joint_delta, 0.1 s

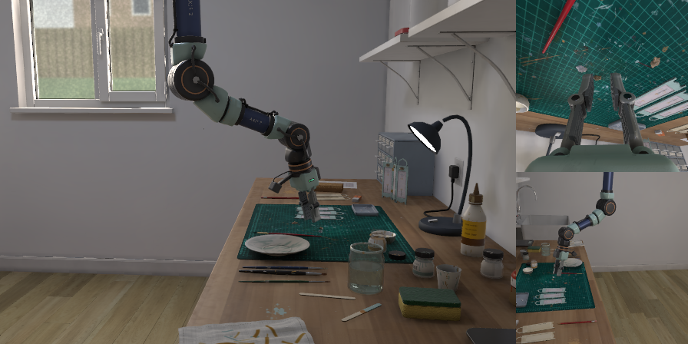R joints 48 -7 77 4 -54 -14, 229 -237 46, 22 -17 -96, 59 80 0, 23. Torso joints 563. Base. Camera -1087 -595 377, 92 36 -15, 37 -93 0

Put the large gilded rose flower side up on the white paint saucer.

R501500501500500498500 B500500500
